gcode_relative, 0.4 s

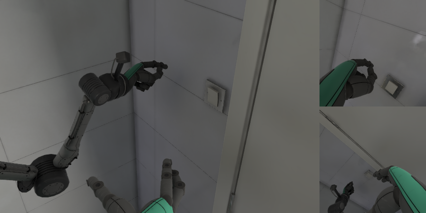R 352 -95 1470, 10 99 -10, 99 -10 -3, 96, tips 15 -12 123, 21 106 124, 4 106 125, -13 107 122, -28 104 102. L 575 275 1385, 86 -20 -47, -31 -93 -18, 0, tips 33 -78 95, 29 -110 121, 5 -41 64, -10 -37 59, -22 -38 55. Camera 253 -418 1825, 34 76 -56, 92 -40 1

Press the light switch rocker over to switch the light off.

T2 G91 G1 X51.4 Y-37.6 Z-69.6 A6.7 B6.3 C-2.2 S0.0
